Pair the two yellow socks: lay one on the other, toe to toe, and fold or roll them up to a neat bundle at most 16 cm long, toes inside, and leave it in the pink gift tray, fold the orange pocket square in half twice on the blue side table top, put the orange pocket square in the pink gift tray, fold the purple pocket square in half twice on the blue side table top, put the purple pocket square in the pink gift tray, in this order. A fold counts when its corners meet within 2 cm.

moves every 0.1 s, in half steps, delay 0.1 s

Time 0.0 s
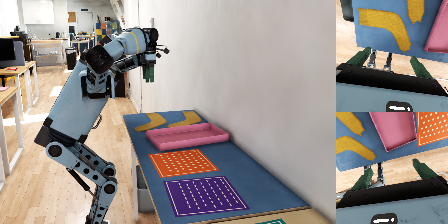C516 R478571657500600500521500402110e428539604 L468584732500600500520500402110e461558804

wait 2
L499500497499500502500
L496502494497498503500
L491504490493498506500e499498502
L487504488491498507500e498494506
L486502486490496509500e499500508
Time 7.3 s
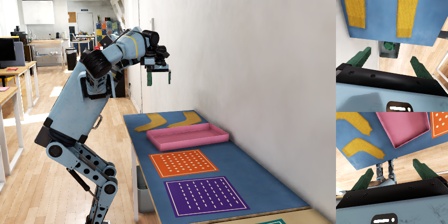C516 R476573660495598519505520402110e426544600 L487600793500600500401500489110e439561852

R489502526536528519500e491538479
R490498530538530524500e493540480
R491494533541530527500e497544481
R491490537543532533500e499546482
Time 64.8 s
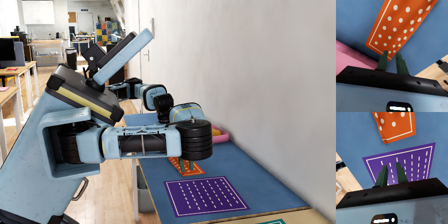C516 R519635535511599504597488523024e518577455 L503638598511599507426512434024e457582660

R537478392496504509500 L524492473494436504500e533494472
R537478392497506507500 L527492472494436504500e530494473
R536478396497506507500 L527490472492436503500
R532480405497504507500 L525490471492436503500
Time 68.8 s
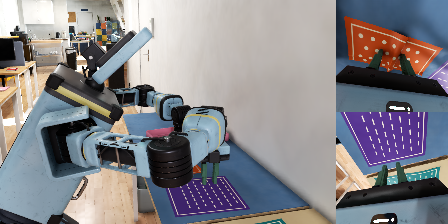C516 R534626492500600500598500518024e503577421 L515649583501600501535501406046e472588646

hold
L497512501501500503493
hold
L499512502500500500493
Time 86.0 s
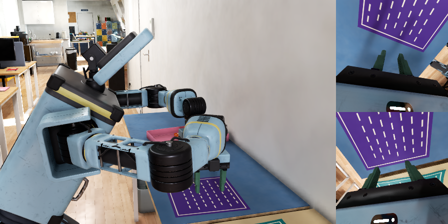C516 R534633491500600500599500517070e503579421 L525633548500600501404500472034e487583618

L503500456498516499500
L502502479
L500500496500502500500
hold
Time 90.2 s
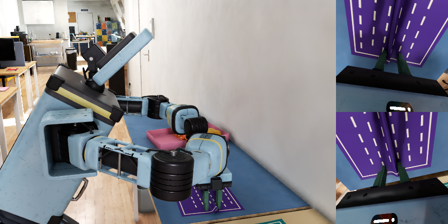C516 R537649491501600501598499518024e504586421 L527649540500600499402500483023e489593607

R499514497497500501493 L499512502501500503493
L500512500
R499514497499500502493 L500512500499500502494
L499512502
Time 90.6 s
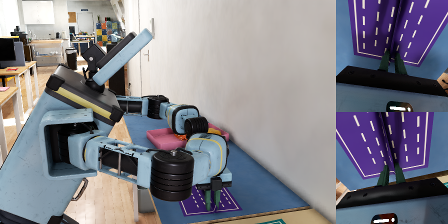C516 R537649491501600501598499518011e504586421 L527649540500600500402500483011e489593607

R501514498497500501496 L499512502499500502496
L500512500
R499514497499500502497 L500512500501500503497
hold
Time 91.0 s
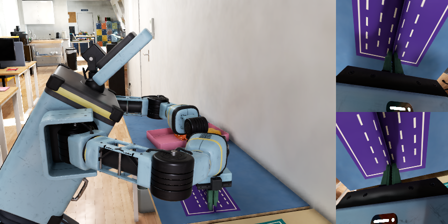C516 R537649491501600500598499518002e504586422 L527649540500600499402500483002e489593607

hold
hold
R500504500 L499504502
R501494503497500501504 L500494504500500500504
R504474506 L503472508
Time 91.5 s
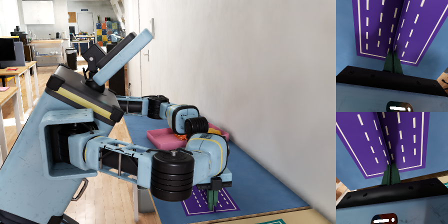C516 R537649491500600500598500518002e504586421 L527649540499600500402499483002e489593607

R506452511 L506450511
R510440519e510470517 L510440519e500462511
R515438528e515466526 L515440528
R522442541 L522444541
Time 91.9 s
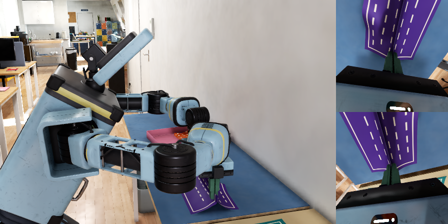C516 R539638495501600500598499518002e505582424 L528638543500600500402500483002e489588609

R528452553 L526452554501502498500
R533462563 L532462565
R536466571501498498500 L538466572501500498500
R541468575 L540468577503498499500
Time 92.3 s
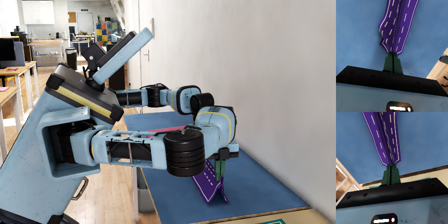C516 R545628507500600500598500518002e511577434 L534628555501600500401501484002e488582615

R541470575500500496500 L541468575502500496500
R541470575e521478580 L541468575502500496500
R539470574502500496500 L538472576
R531478567502500496500 L531480567502500496500e488484525
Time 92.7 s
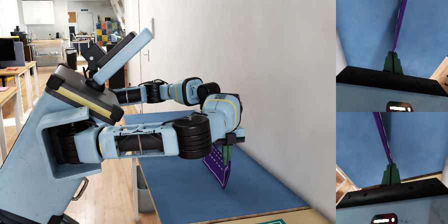C516 R555620525502600500598498519002e518572456 L544621573502600500401502483002e485578623

R520490556502500494500 L520488556502500494500
R506508537501500492500 L504508538502500494500
R492524520502500490500 L491524522501500492500
R472534506503500488500 L474534505503500488500
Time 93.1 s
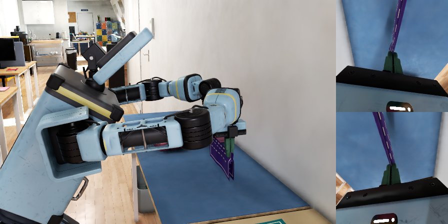C516 R556621534507600501598492519002e519572463 L546622582507600502402507483002e483578629

R459538494503500488500 L457538493503500488500
R447538487503500486500 L445538486503500486500
R441534485504500484500 L441534487504500484500
R441530487505500483500e492504460 L441530487504500484500e476510538
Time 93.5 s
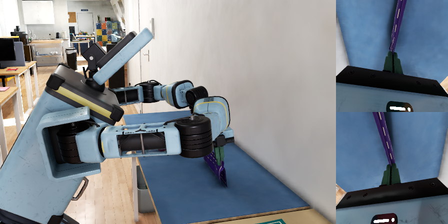C516 R547628532517599503597483518002e518575457 L537629580517599504403517484002e479582636

R443530487504500484500e494502467 L441532487502500484500e479508530
R445534486502500484500 L445534486502500484500
R449538488502500484500 L449536488503500486500
R453536489503500486500 L453536489503500486500
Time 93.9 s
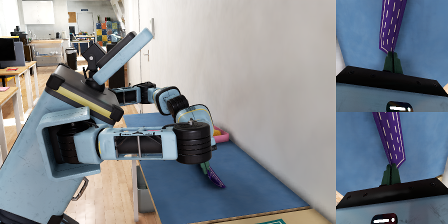C516 R535636529529595506594470518002e517576450 L524636578529595506406530484002e475584643

R454534490503500488500 L454534490503500488500
R458530492502500490500 L456532491502500490500
R463526491502500490500 L461526490501500492500
R466522493 L466522493502500494500
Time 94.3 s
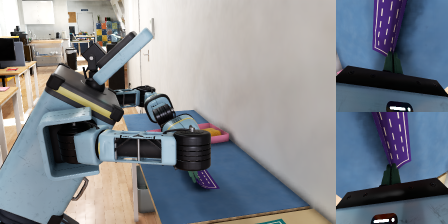C516 R525643527537592508591462517002e517580447 L515643576538592508409538485002e473589645

R473518493502500496500 L473518493502500494500
R480514496502500496500 L481514494
R488508497 L488510497
hold
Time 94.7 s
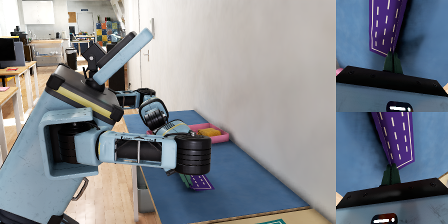C516 R520646526540591509590459516002e517583447 L510646574541591509410541485002e473592645

R498502499
Re500490504 L500500500
R500500500 L500500500501500498500
hold
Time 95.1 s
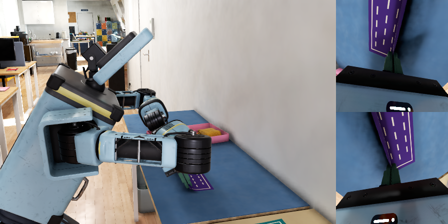C516 R520646526541591509590458516002e517583448 L509647574540591509410541485002e472592645

hold
hold
R498494499498500504522 L498494499498500506522
R494488498497500512500 L496488498497500512500
R495480491495500522500 L494482498494496519500
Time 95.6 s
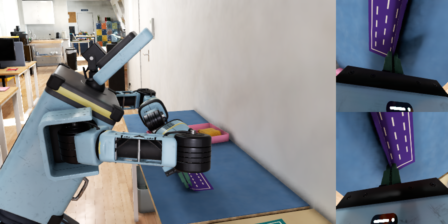C516 R519646526539592508590460516009e517582448 L509646574540591509410541485010e472592645

R495470481495502528500 L491478494491492527500e504482495
R499460459495508528500 L496474488491482529500e512482487
R506456438495512528500 L503474482490468524500e518490477
R514454413497516524500 L510480476491454516500e523494470
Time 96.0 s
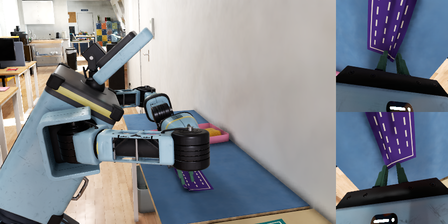C516 R519640521522597504596477515024e515578442 L508642573523597505406523477024e474589644

R523452397498518516500 L518486473492444510500
R526452388498520514500 L521490470493438506500
R526452388499522513500 L523490470491436505500
R524458398497520512500 L523492470492436503500
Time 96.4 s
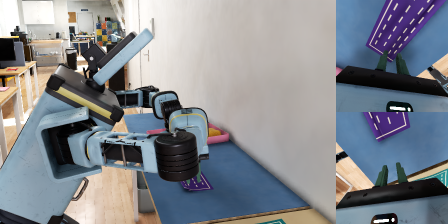C516 R523629500508600501600492503024e505575423 L511638567512599506421513440024e479588637

R519464415498516510500e455494451 L523490470494436504500
R514476439500512506500e466490467 L523490470494436504500
R510486461498508504500e479496478 L523490470494436504500
R506492481 L523492470494436504500
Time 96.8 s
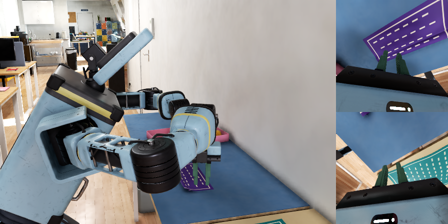C516 R527621481501600501599499490024e493574411 L517635560505600505463506407024e484589627

L522492472492436503500
L519492473492442503500e510496476
L515494478495452502500
L513494484497466501500
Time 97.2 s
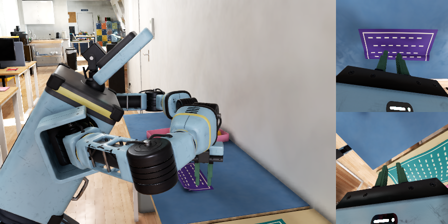C516 R528620479501600500599499489024e493574410 L521634554501600501507501400024e486589621

L509496489497478501500
L504498495
L500500500500498500500
hold
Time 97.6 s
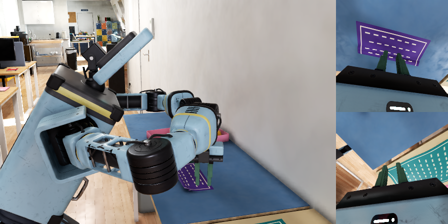C516 R528620479501600500599499489024e493574411 L522633552500600500521500402024e487589620

L500500500500500500500
L500502500500500500540
L500508500500500500540
L498520499500500500534
L494536500500498500500
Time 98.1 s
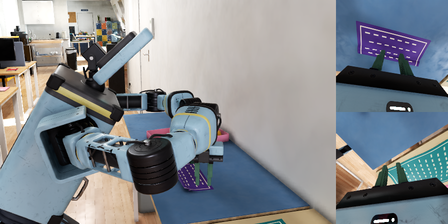C516 R528620479501600500599499489024e493574411 L522634552500600500521500402052e486590620

L492548499
L492550499500498500500
L494548500
L496536500
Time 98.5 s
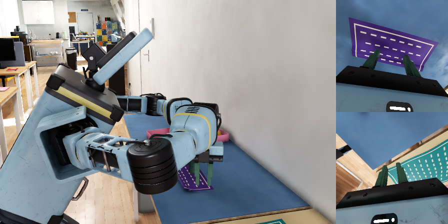C516 R528620479501600500599499489024e493574411 L521644552500600500523500403065e486596620

L497526501
L500514500
L500508500
L500506500
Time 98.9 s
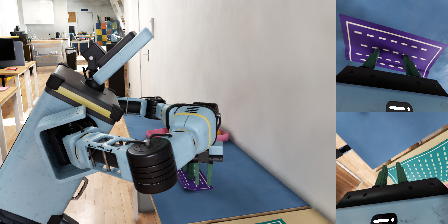C516 R528620479501600500599499489024e493574411 L520649552500600500523500403065e485598621

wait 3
L500508500
L500510500
L500512500
hold
L500512500499498502500
hold
L500512500500500500500
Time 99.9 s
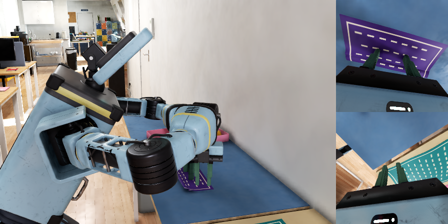C516 R528620479501600500599499489024e493574411 L520649552500600501523500403065e485598620

hold
hold
L498512499499500502493
hold
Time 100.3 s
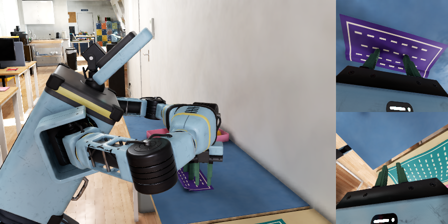C516 R528620479501600500599499489024e493574411 L520649552500600501523500403065e485598620

hold
L500512500500500500493
hold
L498512499500500500493
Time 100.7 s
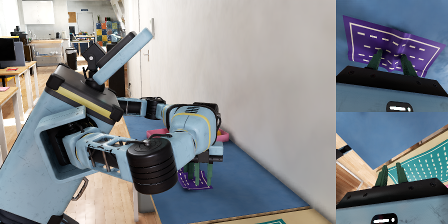C516 R528620479501600500599499489024e493574411 L520649552500600500523500403051e485598620

hold
L499512502499500502493
hold
L497512501500500500493
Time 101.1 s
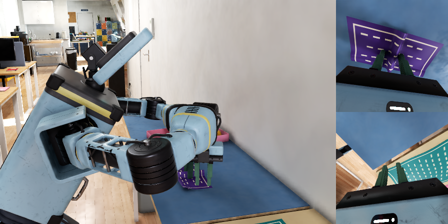C516 R528620479501600500599499489024e493574411 L520649552500600500523500403038e485598620

L500512500
L500512500499500502493
hold
L497512501500500500493
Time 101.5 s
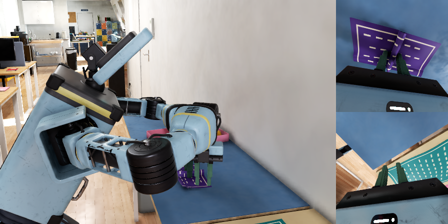C516 R528620479501600500599499489024e493574411 L520649552500600500523500403025e485598620

L500512500
L500512500499500502493
hold
L497512501500500500496
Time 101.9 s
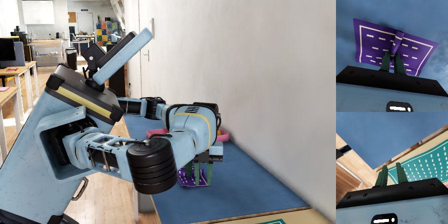C516 R528620479501600500599499489024e493574411 L520649552500600500523500403011e485598620

hold
L498512499501500503497
hold
hold
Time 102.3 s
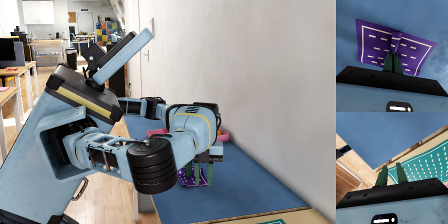C516 R528620479501600500599499489024e493574411 L520649552500600500523500403002e485598620

L497512501500500500500
hold
L498512499500500500504
hold
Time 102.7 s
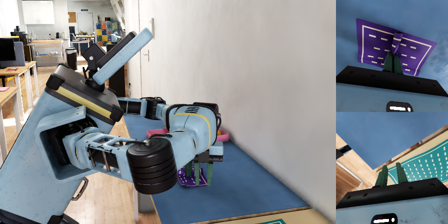C516 R528620479501600500599499489024e493574411 L520649552501600501523500403002e485598620

hold
L498502499
L498490499499500502500
L501468498
L502446496
L501430492498500499500
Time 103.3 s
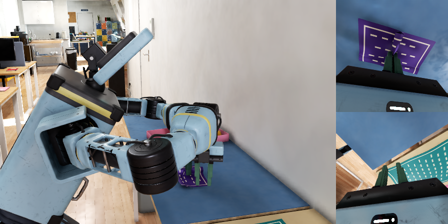C516 R528620479501600500599499489024e493574411 L520646552500600500523500403002e485597620

L503424486
L505422476496500500500e509456482
L509426467492500499500e509458478
L509438467490500498500
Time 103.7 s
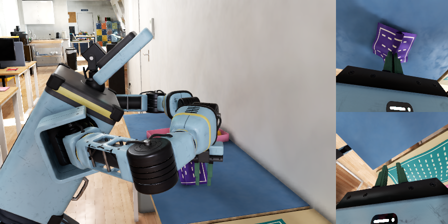C516 R528620479501600500599499489024e493574411 L521630549500600498523498403002e487589618

L505456476488500497500
L500488494484500496500
L498512510483500495500
L494530530480500496500
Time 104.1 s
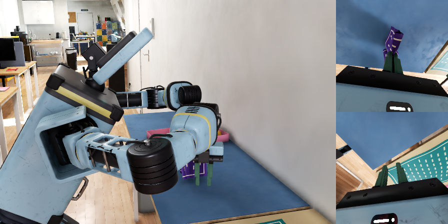C516 R528620479501600500599499489024e493574410 L522621544503599488523487404002e487587619

L491536544476500495500
L487536553473500493500
L485532559471500492500
L485530559471500492500
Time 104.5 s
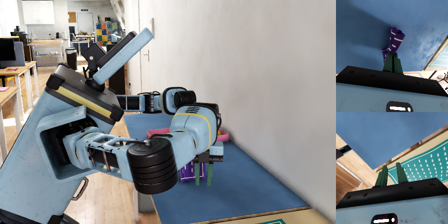C516 R528620479501600500599499489024e493574410 L520628552507596472522471407002e480596632

L486532557471500492500e429544579
L487534553470500494500
L488536551472500495500
R500500500 L489536547474500494500
